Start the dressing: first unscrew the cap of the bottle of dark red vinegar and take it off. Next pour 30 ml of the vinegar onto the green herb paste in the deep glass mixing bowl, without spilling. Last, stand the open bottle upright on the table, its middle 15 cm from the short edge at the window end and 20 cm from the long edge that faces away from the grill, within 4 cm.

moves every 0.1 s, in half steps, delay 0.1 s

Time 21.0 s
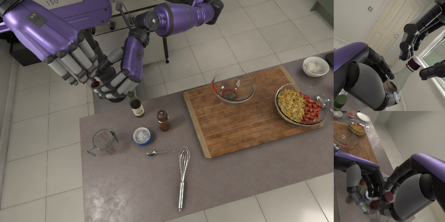C561 R415633369501600502582500442044t526547718i537617719m507618719r478618713l452621691e267589379 L417662369413531461459500591045t527455718i536385719m507384719r478389712l452386691e545689510

R503498505497578502500e569436550
R504498502498582504500
R502496503496586505500
R501496502496586505500
R504498502497586507500
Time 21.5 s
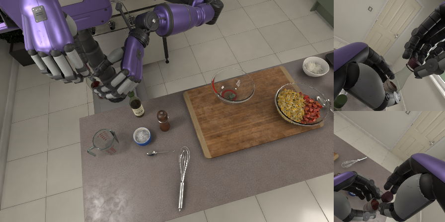C561 R416633369503600502515501401044t526547718i537617719m507618719r478618713l452621691e283571394 L417662369413531461459500591045t527455718i536385719m507384719r478389712l452386691e545689510

R502498503497576507500
R502500503497560507500
R499500503497536507500
R498500504
R498500504498500504500
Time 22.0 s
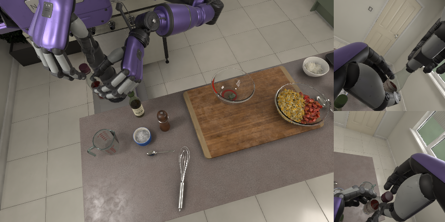C561 R416633368501600501460501408044t526547718i537617719m507618719r478618713l452621691e307567407 L417662369413531461458500591045t527455718i536385719m507384719r478389712l452386691e545689510

hold
hold
hold
R501498504t500505500i500496500m500496500r500495500l500495500
Rt500512500i500489500m500489500r500488500l500488500
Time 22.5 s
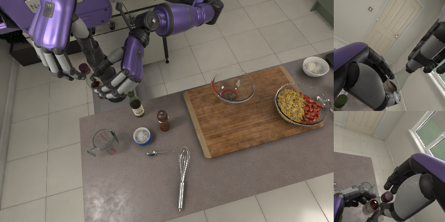C561 R416633368500600500460500408044t526547718i537617719m507618719r478618713l452621691e309567408 L417662369413531461458500591045t527455718i536385719m507384719r478389712l452386691e545689510

Rt500512500i500489500m500489500r500488500l500488500
Rt500511500i500489500m500488500r500487500l500488500
R499498503t500500499i500501500m500501500r500497500l500497500
Rt501509496i499498498m500500498
Rt502519493i499493496m501498497
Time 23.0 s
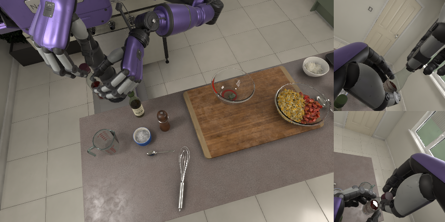C561 R416633368500600500460500408025t526556718i537607719m507608720r478603713l451606691e309567408 L417662369413531461458500591045t527455718i536385719m507384719r478389712l452386691e545689510

R498498504499498498500t502523493i499489496m501494497
R498498504499480498500t502520494
R499496506500458500500t501517495
R496496505502434499500t501517495m500493498
R496496505502418499500t501519495i499488497e399526430
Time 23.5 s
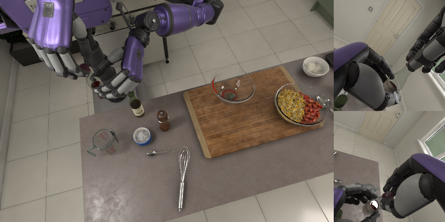C561 R417633368499600499482499402021t527560716i537607718m507609719r478604713l451608691e304567405 L417662369413531460458500591045t527455718i536384719m507384719r478389712l452386691e545689510

R495496503502412496500t501519494m500492498r500499500 Lm500509496r500500501
R494496506504412495500t501520494i500487496l500499500
R494498506504414495500
R495498503504418495500 Lr500502499
R494498502504424495500m501491497r500499500
